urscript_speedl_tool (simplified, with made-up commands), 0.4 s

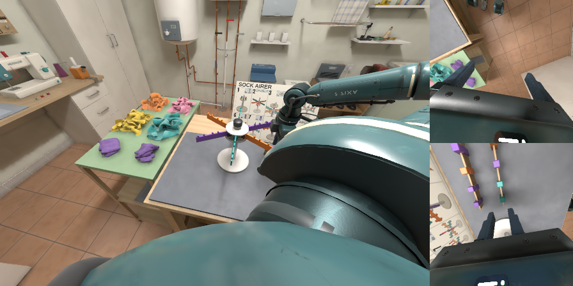R 243 401 400, 0 100 0, -16 0 -99, 29. L -409 45 31, 0 100 0, -74 0 -67, 110. Base. Head -42 44. Camera 552, 0 69 72, 100 0 0

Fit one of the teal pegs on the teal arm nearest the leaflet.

right: speedl(in_tool([0.008, 0.003, 0.131, 0.00, 0.00, 0.08]), a=5)
right: rq_move(187)
left: speedl(in_tool([0.000, 0.000, 0.000, 0.00, 0.00, 0.00]), a=5)
left: rq_move(0)
set_base([0.000, 0.000, 0.000])
set_head([0.00, 0.00])
